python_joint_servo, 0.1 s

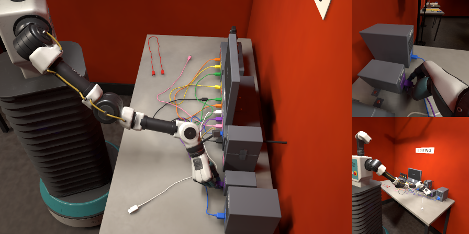R joints 37 29 38 -23 -56 126, 534 -654 38, 54 -22 -81, -45 -89 -5, 5, tips 13 33 123, 16 61 126, 7 45 62, -10 43 56, -22 42 51. Torso joints 366. Base. Camera 189 -1215 1089, 21 65 -73, 95 -31 0
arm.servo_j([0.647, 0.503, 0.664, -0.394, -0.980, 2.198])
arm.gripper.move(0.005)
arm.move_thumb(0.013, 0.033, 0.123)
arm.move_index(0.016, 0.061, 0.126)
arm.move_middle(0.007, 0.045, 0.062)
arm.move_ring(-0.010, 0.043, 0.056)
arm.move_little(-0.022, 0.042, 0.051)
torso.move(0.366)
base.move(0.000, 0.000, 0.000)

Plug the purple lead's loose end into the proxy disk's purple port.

arm.servo_j([0.681, 0.495, 0.614, -0.409, -0.950, 2.219])
arm.gripper.move(0.000)
arm.move_thumb(0.020, 0.062, 0.111)
arm.move_index(0.022, 0.028, 0.110)
arm.move_middle(0.007, 0.046, 0.062)
arm.move_little(-0.021, 0.041, 0.052)
base.move(0.000, 0.000, -0.001)
